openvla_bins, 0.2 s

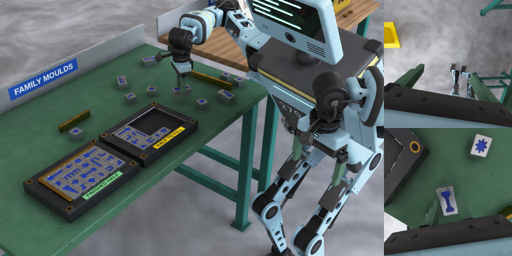R -42 -161 1847, 0 82 57, -33 -54 77, 36. L 296 95 1123, 0 82 57, -60 -46 65, 110. Base. Camera 997, 0 -82 -57

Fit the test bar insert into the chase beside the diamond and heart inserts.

115 129 95 128 113 118 0 128 128 128 128 128 128 255 128 128 128
